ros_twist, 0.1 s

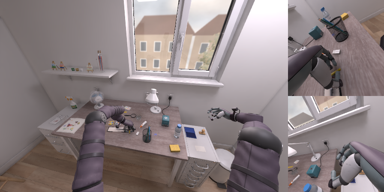R 739 -382 272, 14 81 -57, 98 -17 0, 22, tips 15 15 122, 15 69 123, 7 35 80, -9 32 70, -22 32 63. L 650 275 9, -6 -2 -100, -32 95 0, 8, tips 16 -24 121, 16 -59 123, 7 -35 80, -9 -32 70, -22 -32 63. Camera 63 16 814, 84 16 -52, 19 -98 0

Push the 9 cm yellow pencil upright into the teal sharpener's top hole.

right_twist: {linear: {x: 0.000, y: 0.000, z: 0.000}, angular: {x: 0.00, y: 0.00, z: 0.00}}
right_gripper: {position: 0.023}
right_thumb: {thumb_x: 0.000, thumb_y: 0.000, thumb_z: 0.000}
right_index: {index_x: 0.000, index_y: 0.000, index_z: 0.000}
right_middle: {middle_x: 0.000, middle_y: 0.000, middle_z: 0.000}
right_ring: {ring_x: 0.000, ring_y: 0.000, ring_z: 0.000}
right_little: {little_x: 0.000, little_y: 0.000, little_z: 0.000}
left_twist: {linear: {x: 0.003, y: 0.000, z: -0.026}, angular: {x: 0.00, y: 0.00, z: 0.00}}
left_gripper: {position: 0.008}
left_thumb: {thumb_x: 0.000, thumb_y: 0.000, thumb_z: 0.000}
left_index: {index_x: 0.000, index_y: 0.000, index_z: 0.000}
left_middle: {middle_x: 0.000, middle_y: 0.000, middle_z: 0.000}
left_ring: {ring_x: 0.000, ring_y: 0.000, ring_z: 0.000}
left_little: {little_x: 0.000, little_y: 0.000, little_z: 0.000}
